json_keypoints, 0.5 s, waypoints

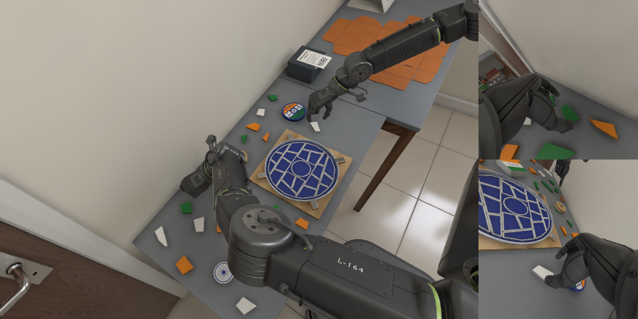R 499 -265 57, 0 1 -100, 70 71 0, 24, tips 13 13 105, 13 63 105, 5 37 62, -8 34 55, -18 33 50. L 689 156 52, 30 -14 -94, -44 -90 0, 36, tips 13 -5 105, 13 -71 105, 5 -36 62, -8 -34 55, -18 -32 50. Base. Camera 301 350 757, 39 -40 -83, -81 -58 -9
{"right": {"points": [499.3, -266.0, 176.7, 483.4, -280.9, 56.6, 514.6, -249.5, 56.7], "thumb": [12.8, 12.9, 104.6], "index": [12.8, 62.7, 105.2], "middle": [5.0, 36.7, 61.5], "ring": [-8.3, 33.9, 55.1], "little": [-18.1, 33.3, 49.7]}, "left": {"points": [652.4, 173.2, 165.1, 676.5, 130.8, 52.0, 701.1, 180.8, 52.2], "thumb": [13.0, -5.3, 104.6], "index": [12.9, -71.0, 105.4], "middle": [5.3, -36.4, 62.0], "ring": [-8.4, -33.7, 55.3], "little": [-17.5, -32.3, 50.1]}, "base": [0.0, 0.0, 0.000]}

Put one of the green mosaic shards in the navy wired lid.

{"right": {"points": [497.1, -272.8, 159.7, 482.5, -287.7, 39.7, 511.8, -256.6, 39.8], "thumb": [12.8, 14.9, 104.6], "index": [12.9, 63.6, 105.1], "middle": [4.7, 36.2, 63.1], "ring": [-8.0, 33.8, 56.0], "little": [-18.0, 32.4, 50.3]}, "left": {"points": [652.2, 174.2, 152.7, 676.1, 130.3, 40.1, 701.4, 180.6, 39.9], "thumb": [12.9, -5.0, 105.0], "index": [12.1, -72.4, 105.4], "middle": [5.8, -36.2, 62.3], "ring": [-8.3, -33.8, 55.5], "little": [-18.1, -32.5, 50.3]}, "base": [0.5, -0.2, 0.000]}
